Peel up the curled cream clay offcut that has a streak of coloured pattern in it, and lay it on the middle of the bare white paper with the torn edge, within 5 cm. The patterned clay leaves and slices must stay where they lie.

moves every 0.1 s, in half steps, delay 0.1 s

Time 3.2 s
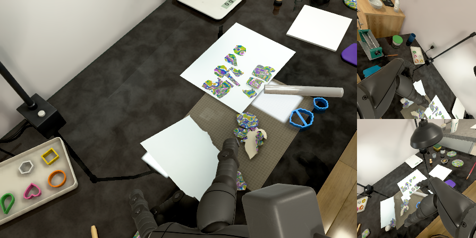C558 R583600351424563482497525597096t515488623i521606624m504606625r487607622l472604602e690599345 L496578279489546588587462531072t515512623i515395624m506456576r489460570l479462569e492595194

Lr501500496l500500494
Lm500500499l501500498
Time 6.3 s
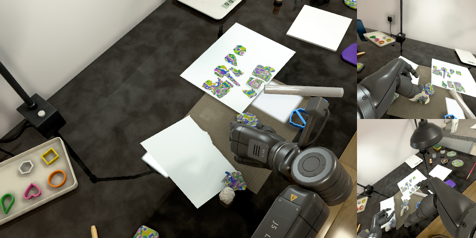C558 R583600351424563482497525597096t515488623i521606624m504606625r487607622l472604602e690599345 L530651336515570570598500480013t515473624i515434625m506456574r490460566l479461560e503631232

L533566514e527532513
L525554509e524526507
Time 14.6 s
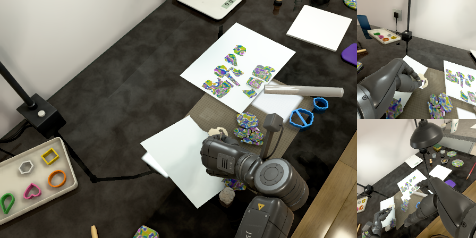C558 R583601351424563482497525597096t515488623i521606624m504606625r487607622l472604602e690599345 L510662334508571570599500490000t515461625i517447626m506456570r490459563l479461557e502632226

L435528485501490502500e494492476
L451534485
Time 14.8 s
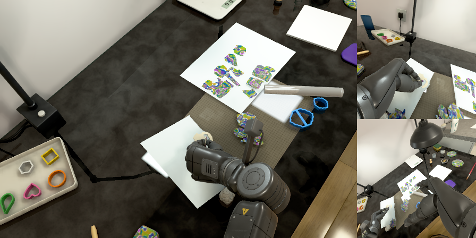C558 R583600351424563482497525597096t515488623i521606624m504606625r487607622l472604602e690599345 L502665333505570571600500493000t515461625i517447626m506456570r490459563l479461557e501630223

L468538488
L481536490
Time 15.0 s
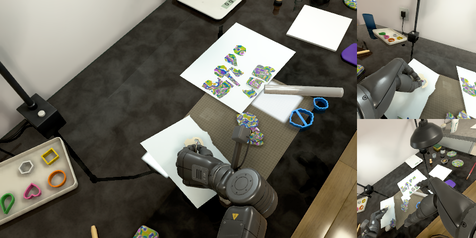C558 R583601351424563482497525597096t515488623i521606624m504606625r487607622l472604602e690599345 L497670331503570571600500495000t515461625i517447626m506456570r490459563l479461557e501630220

L492530493
L498520496
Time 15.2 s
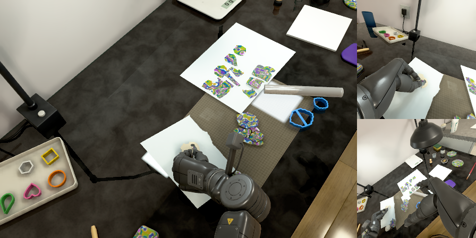C558 R583601351424563482497525597096t515488623i521606624m504606625r487607622l472604602e690599345 L496673331503570571600500495000t515461625i517447626m506456570r490459563l479461557e501630220

hold
L504502498
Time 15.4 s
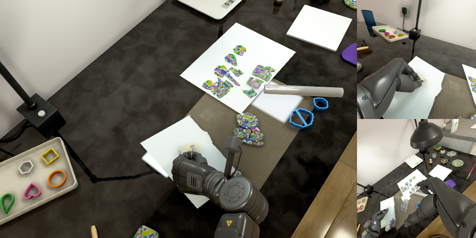C558 R583601351424563482497525597096t515488623i521606624m504606625r487607622l472604602e690599345 L496675331503570571600500495000t515461625i517447626m506456570r490459563l479461557e502631219

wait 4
Lt500496499i500505499
Lt500502499i500498500m500500502r500500501l500500501
L500496500t500509499i499490500m500500503r500500502l500500502
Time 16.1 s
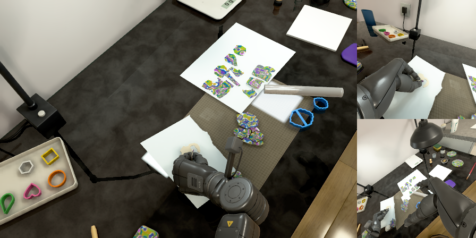C558 R583601351424563482497525597096t515488623i521606624m504606625r487607622l472604602e690599345 L496675331503570571600500495000t515461625i516447626m506456570r490459563l479461557e502631219

Lt500511499i498485500m500500504
Li499489500m500500502r500500502l500500502
